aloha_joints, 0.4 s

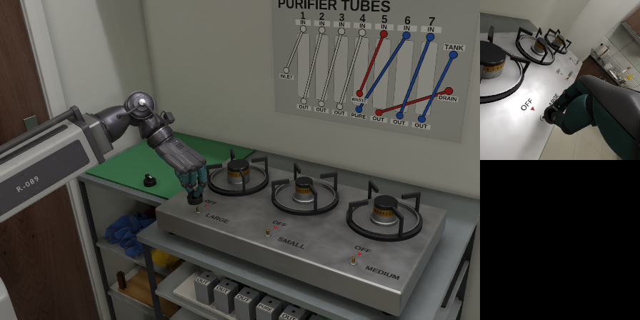R joints 16 103 10 -35 -86 65, 537 -249 142, 1 -3 -100, 11 -99 3, 7, tips 15 36 121, 23 59 122, 7 57 123, -8 29 64, -17 31 56. Torso joints 578. Base. Camera -216 -939 706, 73 53 -44, 56 -82 -7
[0.284, 1.796, 0.010, -0.619, -1.506, 1.127, 0.07, 0.015, 0.036, 0.121, 0.023, 0.059, 0.122, 0.007, 0.057, 0.123, -0.008, 0.029, 0.064, -0.017, 0.031, 0.056, 0.578, 0.000, 0.000, 0.000]

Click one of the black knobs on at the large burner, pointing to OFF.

[0.279, 1.762, 0.012, -0.627, -1.489, 1.165, 0.00, 0.017, 0.056, 0.113, 0.022, 0.051, 0.120, 0.006, 0.047, 0.118, -0.009, 0.029, 0.063, -0.016, 0.031, 0.057, 0.578, 0.000, 0.000, 0.000]
